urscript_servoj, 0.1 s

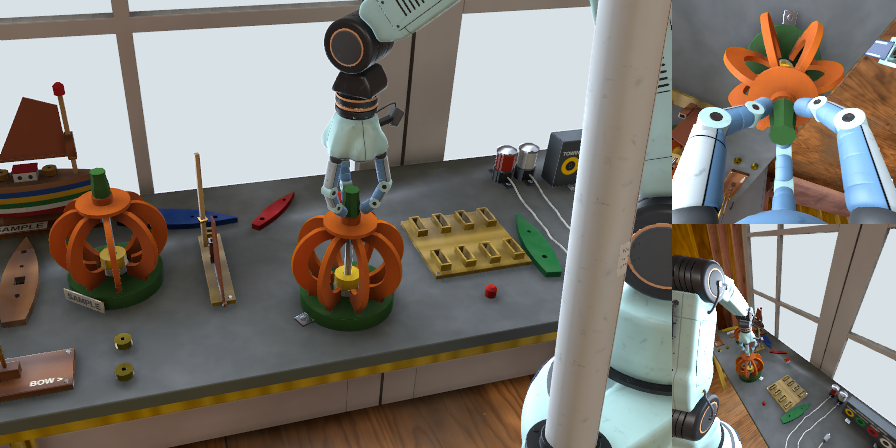R joints -25 11 115 -4 48 -136, 369 176 192, 0 0 -100, -96 29 0, 26, tips 0 -21 147, 17 10 147, -19 11 147. Torso joints 278. Base. Camera -351 691 737, 69 -47 -55, -55 -84 3
servoj([-0.4390, 0.1891, 1.9986, -0.0714, 0.8348, -2.3663])
rq_move(209)
set_thumb([0.000, -0.021, 0.147])
set_index([0.017, 0.010, 0.147])
set_middle([-0.019, 0.011, 0.147])
set_torso([0.278])
set_base([0.000, 0.000, 0.0000])

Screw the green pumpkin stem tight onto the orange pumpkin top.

servoj([-0.4395, 0.1903, 1.9971, -0.0726, 0.8356, -2.3658])
rq_move(237)
set_thumb([0.000, -0.019, 0.146])
set_index([0.014, 0.008, 0.146])
set_middle([-0.015, 0.009, 0.146])
